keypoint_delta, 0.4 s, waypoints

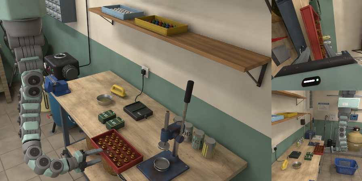R -171 995 1034, 79 19 59, 15 -98 11, 58. Base. Camera 1906, 2 49 87, 100 -3 0

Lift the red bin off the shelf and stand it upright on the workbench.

R525445520471550478501562500 B500500500
